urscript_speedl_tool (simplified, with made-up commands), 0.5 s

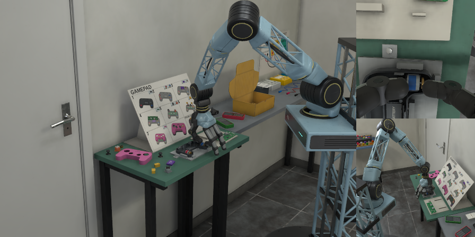R 128 856 2030, 7 99 9, 77 0 -63, 16, tips 0 -21 156, 30 95 176, 0 19 158, -30 95 176. Camera 1683, 0 34 94, 100 -1 0

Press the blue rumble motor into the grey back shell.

speedl(in_tool([0.004, 0.000, -0.030, 0.00, 0.00, 0.00]), a=5)
rq_move(254)
set_thumb([0.000, 0.000, 0.000])
set_index([0.000, 0.000, 0.000])
set_middle([0.000, 0.000, 0.000])
set_ring([0.000, 0.000, 0.000])
